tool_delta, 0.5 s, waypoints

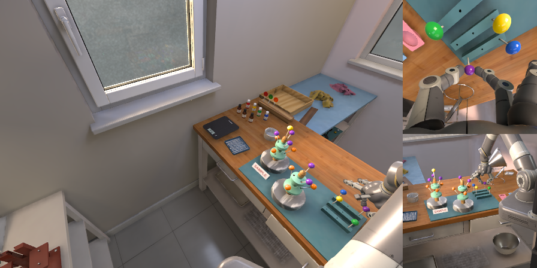R 725 774 325, 20 98 4, 5 -5 100, 20, tips 0 -24 176, 30 124 158, 0 20 178, -30 124 157. Base. Camera 872, 0 70 71, 100 0 0

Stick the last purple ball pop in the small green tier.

R495501477500500500483t500514495i500485511m500481492r500485511 B500500500
